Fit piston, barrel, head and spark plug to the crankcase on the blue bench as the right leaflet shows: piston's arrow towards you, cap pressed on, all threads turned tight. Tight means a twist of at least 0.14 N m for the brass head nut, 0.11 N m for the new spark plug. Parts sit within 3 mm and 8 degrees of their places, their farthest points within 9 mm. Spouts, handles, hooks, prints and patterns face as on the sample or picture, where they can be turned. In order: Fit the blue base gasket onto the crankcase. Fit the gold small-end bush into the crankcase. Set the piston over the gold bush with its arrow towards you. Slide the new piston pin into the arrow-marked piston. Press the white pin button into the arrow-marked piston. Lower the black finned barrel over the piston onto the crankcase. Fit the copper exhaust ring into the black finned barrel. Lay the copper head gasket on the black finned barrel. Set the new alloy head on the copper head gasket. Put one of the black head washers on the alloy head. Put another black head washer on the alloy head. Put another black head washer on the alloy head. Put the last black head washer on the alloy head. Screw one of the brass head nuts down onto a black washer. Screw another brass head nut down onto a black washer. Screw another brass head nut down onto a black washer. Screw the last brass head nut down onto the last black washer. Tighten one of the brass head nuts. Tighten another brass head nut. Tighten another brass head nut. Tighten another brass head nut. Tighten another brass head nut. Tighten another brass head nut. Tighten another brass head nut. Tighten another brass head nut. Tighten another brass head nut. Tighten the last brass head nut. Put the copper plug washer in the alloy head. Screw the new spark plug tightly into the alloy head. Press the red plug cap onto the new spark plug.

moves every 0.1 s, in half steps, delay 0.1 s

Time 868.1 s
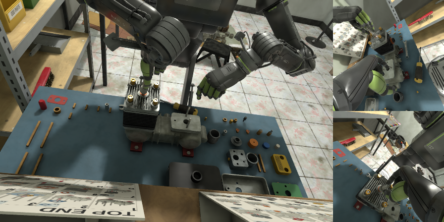C547 R500600367500600500488500599008t515531624i515564626m506543574r490540566l478539560e452547390 L556620380500600501595500531039t515490624i515416625m507457574r490460566l479461560e640598420

hold
Rt500504501i501494500
R500498502e504490499
Rt500504500i501494500e504490499
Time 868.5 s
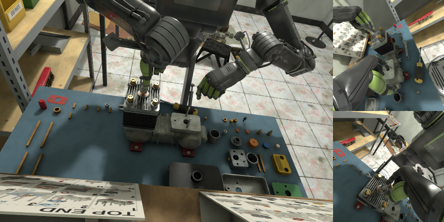C547 R500600367500600500489500599007t515531624i515562626m506543574r490540566l478539560e452547390 L556620380500600501595499531039t515490624i515416625m507457574r490460566l479461560e640598420

Rt500506500i501494500
Rt500506500i500499500
Rt501505498i501494498
Rt501514494i502484493m500500498r500501498l501501498
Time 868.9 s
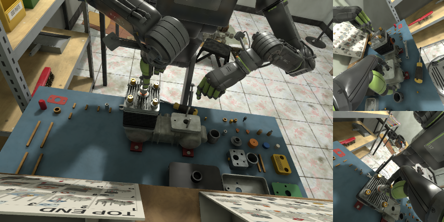C547 R501600367500600500489500599000t515535626i516558626m506543574r490540566l478539560e452545390 L556620380500600501595500531039t515490624i515416625m507457574r490460566l479461560e640598420

R498500502500508500500t502522490i504476489m500500497r500500497
R498498502500544500500t503524490i505476489m500500497r500500497l501500497
R498498502500580500500m500500497r500500497l501500497e455504521
R498498502500598498500m500500497r500500497
